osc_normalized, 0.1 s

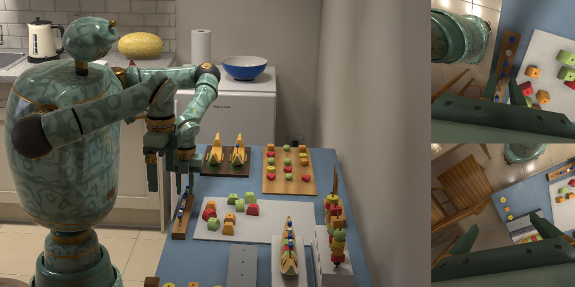R 454 -344 1130, 0 0 -100, 0 100 0, 110. L 376 76 884, -1 0 -100, 98 18 -1, 26. Base. Camera 901 -1559 1721, -23 90 -37, 97 25 1

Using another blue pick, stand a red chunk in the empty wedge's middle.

[0.000, 0.000, 0.000, 0.000, 0.000, 0.000, -1.00, 0.003, 0.012, -0.022, -0.012, -0.004, 0.000, 0.53, 0.000, 0.000, 0.000]
